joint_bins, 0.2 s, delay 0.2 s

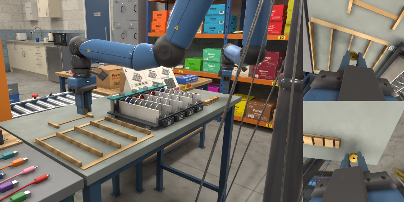R joints 57 -8 103 0 -94 -69, 243 -471 895, -1 -1 -100, 21 -98 1, 25. L joints 11 18 79 0 -97 -12, 536 304 937, -1 0 -100, -1 -100 0, 24. Torso joints 830. Base. Camera -141 920 1219, 51 -82 -27, -85 -53 1

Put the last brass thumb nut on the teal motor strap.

110 127 136 128 121 109 0 113 131 133 129 122 192 1 128 128 128 128
